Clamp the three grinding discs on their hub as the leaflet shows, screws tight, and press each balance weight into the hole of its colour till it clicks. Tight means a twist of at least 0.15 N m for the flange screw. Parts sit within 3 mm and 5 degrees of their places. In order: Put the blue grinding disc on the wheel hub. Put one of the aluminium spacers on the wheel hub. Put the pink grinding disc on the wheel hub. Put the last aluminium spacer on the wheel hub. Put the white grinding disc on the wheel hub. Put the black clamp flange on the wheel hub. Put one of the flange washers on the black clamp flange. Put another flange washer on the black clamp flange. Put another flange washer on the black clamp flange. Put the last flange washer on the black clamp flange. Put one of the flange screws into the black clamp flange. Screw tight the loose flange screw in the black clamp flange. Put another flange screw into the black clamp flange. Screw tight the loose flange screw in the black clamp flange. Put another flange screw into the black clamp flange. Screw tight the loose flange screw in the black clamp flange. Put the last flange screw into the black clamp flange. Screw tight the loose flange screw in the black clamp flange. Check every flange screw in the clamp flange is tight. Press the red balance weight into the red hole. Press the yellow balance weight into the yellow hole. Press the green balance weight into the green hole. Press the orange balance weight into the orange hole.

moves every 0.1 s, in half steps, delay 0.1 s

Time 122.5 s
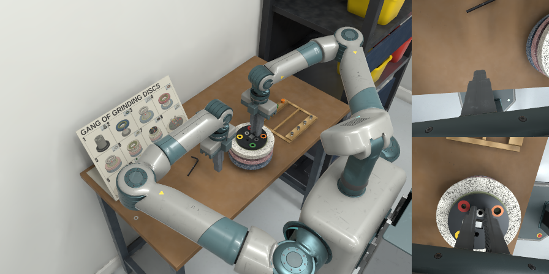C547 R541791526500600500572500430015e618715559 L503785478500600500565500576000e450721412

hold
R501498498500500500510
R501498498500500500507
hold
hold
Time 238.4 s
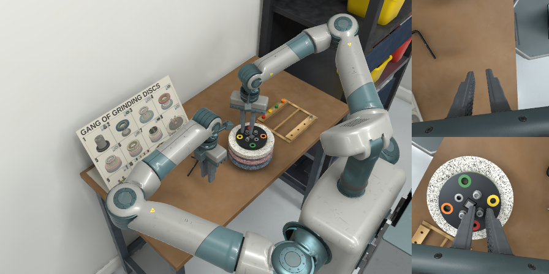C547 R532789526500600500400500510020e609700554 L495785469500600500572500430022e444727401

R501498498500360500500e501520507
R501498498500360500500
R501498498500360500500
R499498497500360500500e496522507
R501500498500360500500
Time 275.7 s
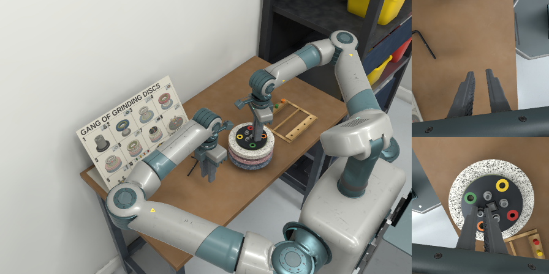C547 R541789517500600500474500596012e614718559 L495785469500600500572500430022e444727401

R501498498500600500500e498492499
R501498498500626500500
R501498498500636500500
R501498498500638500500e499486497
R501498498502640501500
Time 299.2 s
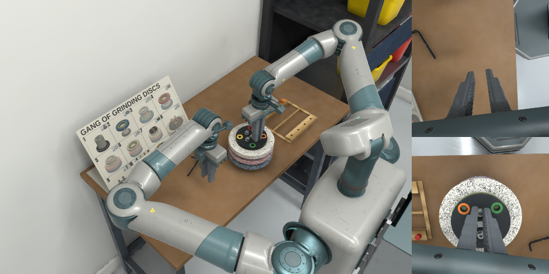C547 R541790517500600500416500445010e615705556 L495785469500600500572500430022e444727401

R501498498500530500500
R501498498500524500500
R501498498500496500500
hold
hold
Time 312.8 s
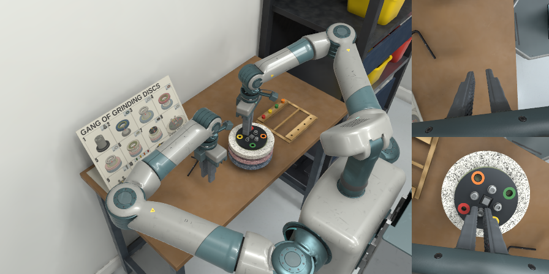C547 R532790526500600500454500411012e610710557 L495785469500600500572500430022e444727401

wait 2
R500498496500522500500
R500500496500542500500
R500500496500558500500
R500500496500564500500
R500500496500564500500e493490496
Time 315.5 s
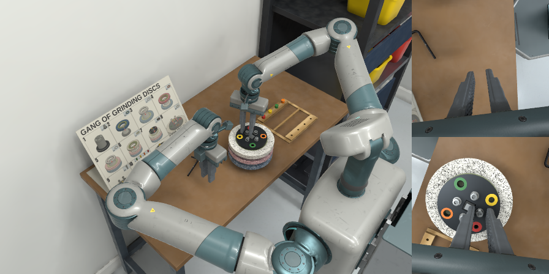C547 R532790526500600500409500543022e610703555 L494785469500600500572500430022e444727401

R502492496
R503482495502496501500
R506478492502480501500
R511482488500454500500
R514490485500430500500
R519496480501412498500
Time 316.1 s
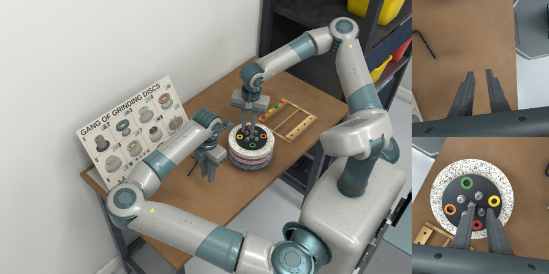C547 R533787525500600500404500527022e611703555 L495785468500600500572500430022e444727401

R520498479501404498500e506512505
R521498477500400500500e507510504
R521498477500400500500
R521498477500400500500
R520500479500406500500
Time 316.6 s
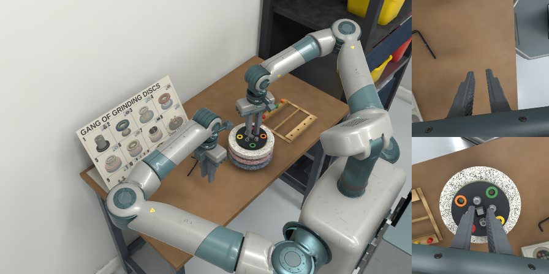C547 R537787520500600500410500456022e613705556 L495785469500600500572500430022e444727401

R516500481500416500500
R514502485500436500500e502508501
R510504489501458498500
R506510492500478500500
R503514495
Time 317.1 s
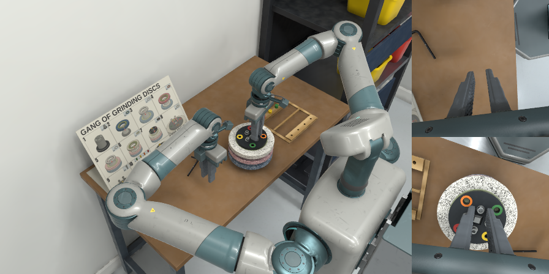C547 R540788518500600501443500418022e615707557 L495785469500600500572500430022e444727401

R502514496
R501508498500500500500
R499502497500500500478
hold
hold
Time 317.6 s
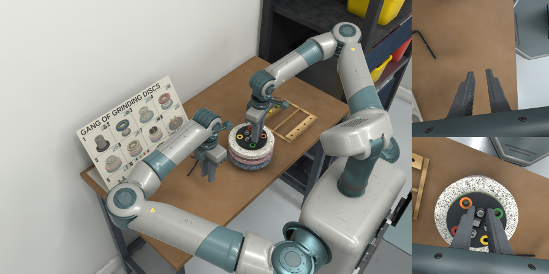C547 R541790517500600500445500416012e615709557 L495785469500600500572500430022e444727401

hold
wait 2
R499498497500522500500
R499498497500542500500
R499498497500558500500
R500498496500564500500
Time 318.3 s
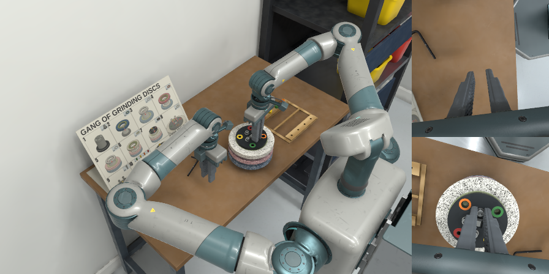C547 R541790518500600500434500425012e614709557 L495785469500600500572500430022e444727401

R500498496500564500500e493490496
R500498496500564500500
R500498496500562500500
R500498496500562500500
R500498496500564500500
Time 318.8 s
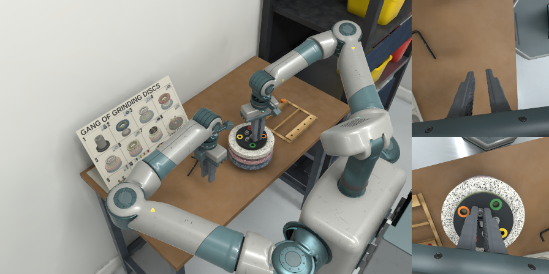C547 R541790518500600500407500464011e614707556 L495785469500600500572500430022e444727401

R499498497500566500500e497490496
R499498497500566500500
R499498497502566501500
R499498497502566501500
R499498497500566500500
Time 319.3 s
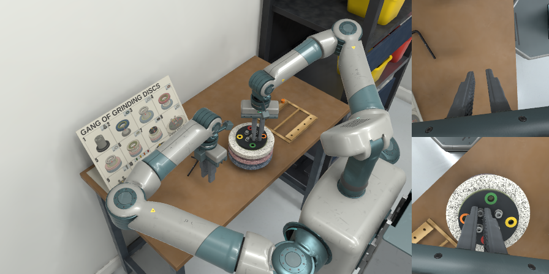C547 R541790517500600500401500510011e614705556 L495785469500600500572500430022e444727401

R499498497499566502500
R499498497499562502500e497490496
R499498497502544501500
hold
R499498497500508500500
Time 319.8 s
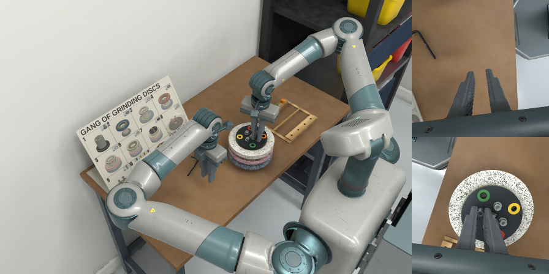C547 R541790517500600500413500550012e614703555 L495785469500600500572500430022e444727401

hold
hold
R499498497500500500510
hold
hold
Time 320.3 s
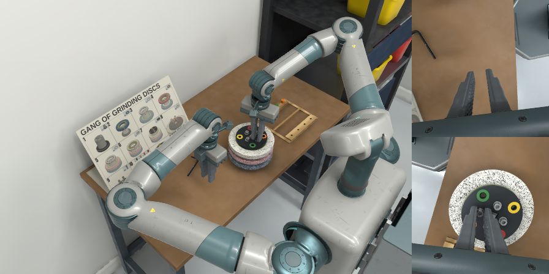C547 R540790517500600500414500552022e614703555 L495785469500600500572500430022e444727401

hold
hold
R502490496
R501482498
R501478498
R501480498
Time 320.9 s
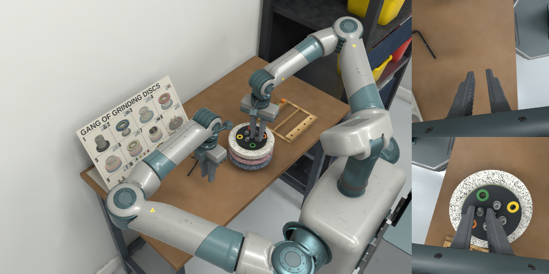C547 R540788517500600500414500552022e614702555 L495785469500600500572500430022e444727401

hold
hold
hold
hold
R505480516500496500506
R511462537500490500500
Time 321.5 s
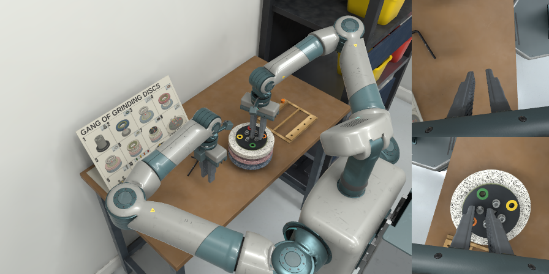C547 R541786518500600500414500551022e615701555 L495785469500600500572500430022e444727401

R520442566500482500500
R527434588500476500500
R532436606502474501500
R534448614502474501500e562508498
R535482616502476501500e551522501
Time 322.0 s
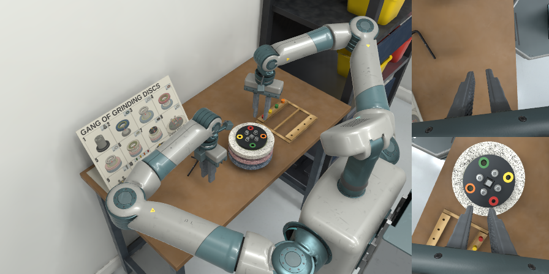C547 R546773537500600500407500536028e629703555 L495785469500600500572500430022e444727401

R534520614501476498500
R529560602501474498500
R525590589503472499500
R522608576503470499500
R518616565502472501500e505554512
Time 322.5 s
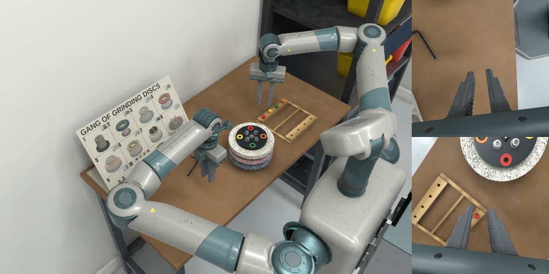C547 R551786560500600499401500517028e636713557 L495785469500600500572500430022e444727401

R518616558502474501500e502548510
R516610553504478502500
R513588540504482502500
R509562527502486501500
R504534513
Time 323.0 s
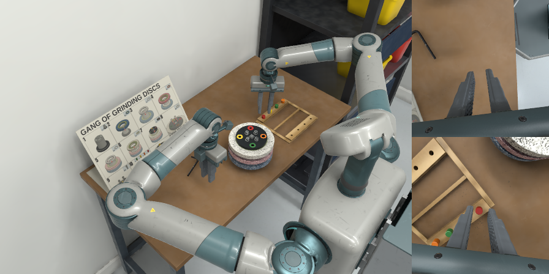C547 R554806570500600500400500502028e637721558 L495785469500600500572500430022e444727401

hold
R500502500
hold
hold
R501508498
R499518497
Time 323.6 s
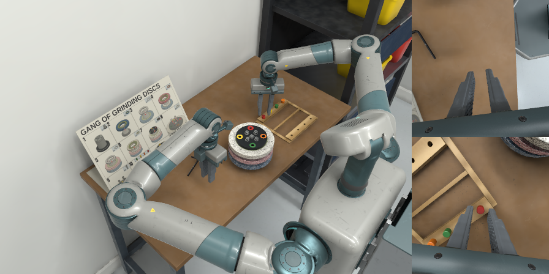C547 R554810572500600500400500499028e637723559 L495785469500600500572500430022e444727401

R499522497
R499520497
hold
R502504496
hold
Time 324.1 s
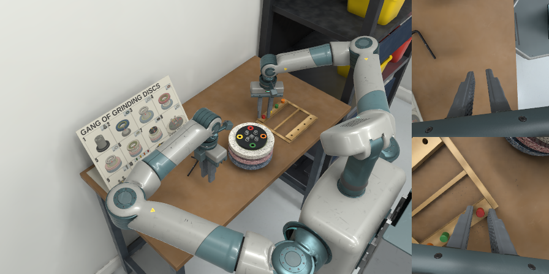C547 R554814572500600500400500499028e636725559 L495785469500600500572500430022e444727401

R502498496503500499472
R499498497
R499498497500500500500
hold
hold
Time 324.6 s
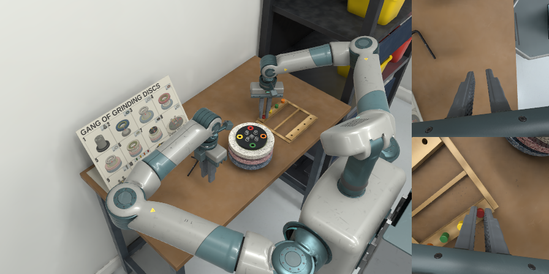C547 R554814572500600500400500499014e636725559 L495785469500600500572500430022e444727401

hold
R501486498
R501476498
R499466497
R499460493
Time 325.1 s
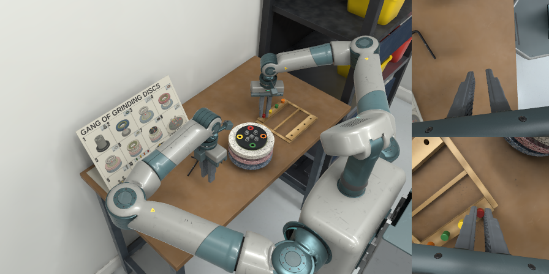C547 R554812572500600500400500499014e637724559 L495785469500600500572500430022e444727401

R492436480
R486412466e491462495
R478396451e483448494
R473392439e476450495
R465404426e467452494
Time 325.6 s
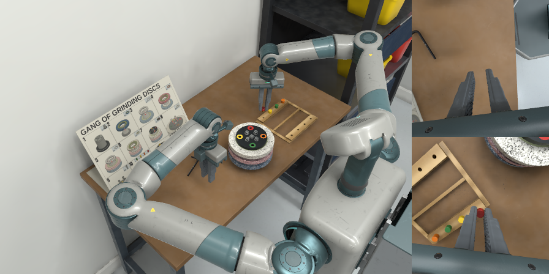C547 R552796566499600500400499499014e637718558 L495785469500600500572500430022e444727401

R460418415
R453438402
R450456394
R449474393500498500500
R454488400e433470495
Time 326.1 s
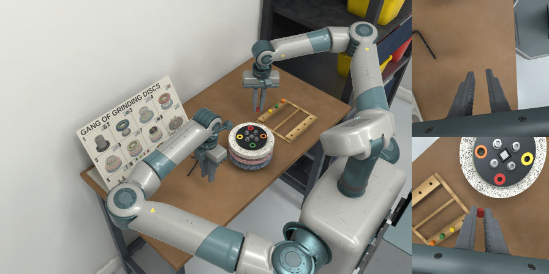C547 R543781547500600501400500499014e628709557 L495785469500600500572500430022e444727401

R463496423
R476502445
R487512469
R494520481
R497524492
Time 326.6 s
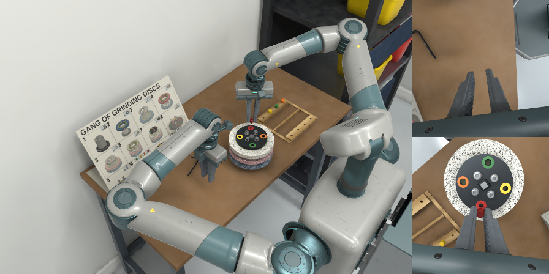C547 R536782533500600501400500498014e618704556 L495785469500600500572500430022e444727401

R498524495
R499516497
hold
hold
hold
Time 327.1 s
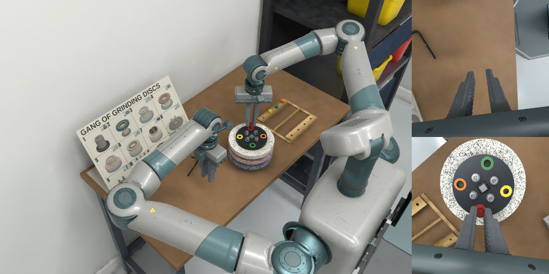C547 R536786533500600500400500499014e617706556 L495785469500600500572500430022e444727401

hold
R501500498
R501504498
R502506496
R502508496
R501508498
R501508498
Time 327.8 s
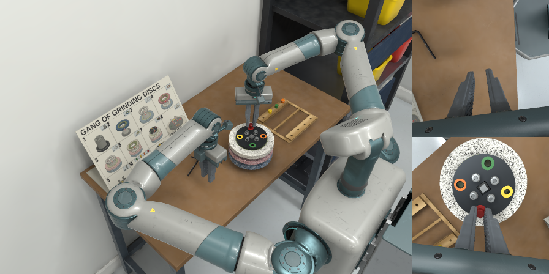C547 R536787533500600500400500499014e617707557 L495785469500600500572500430022e444727401

hold
R502504496
hold
R501502498
R501502498
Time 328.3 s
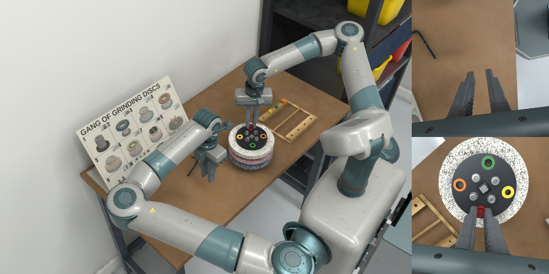C547 R536789533500600501400500499014e617708557 L495785469500600500572500430022e444727401

R501504498
hold
R501504498
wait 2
R502508496
R502512496
